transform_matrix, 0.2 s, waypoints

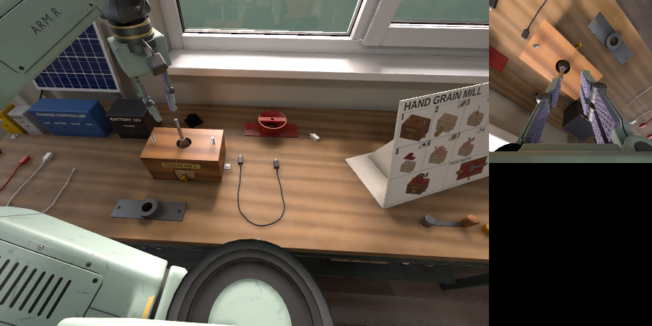R 607 216 1053, 0 0 -100, -67 75 0, 32. Base. Camera 231 4 1340, 61 4 -79, 6 -100 0
matrix: -0.745 -0.667 0.005 0.607 -0.667 0.745 0.004 0.216 -0.006 0.000 -1.000 1.053; gripper: 0.032
base: 0.000 0.000 0.000

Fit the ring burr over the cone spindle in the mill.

matrix: -0.845 -0.535 -0.004 0.573 -0.535 0.845 0.003 0.233 0.001 0.005 -1.000 1.028; gripper: 0.072
